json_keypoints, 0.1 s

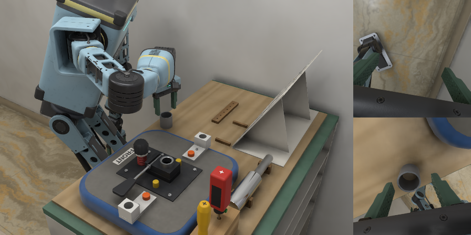R 322 -223 939, 1 0 -100, -73 -69 -1, 65. L -24 280 340, -4 9 -100, 50 87 6, 110. Base. Camera 448 -1388 1648, -6 84 -54, 100 7 0
{"right": {"points": [320.9, -223.9, 1059.2, 352.7, -194.1, 939.5, 290.8, -252.7, 938.8]}, "left": {"points": [-18.9, 268.9, 459.7, 8.4, 335.9, 344.0, -56.4, 223.4, 336.6]}, "base": [0.0, 0.0, 0.000]}

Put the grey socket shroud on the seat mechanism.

{"right": {"points": [315.8, -210.3, 1053.4, 346.7, -179.1, 933.9, 286.2, -239.1, 932.9]}, "left": {"points": [-19.1, 269.0, 459.9, 8.2, 336.0, 344.2, -56.5, 223.5, 336.7]}}
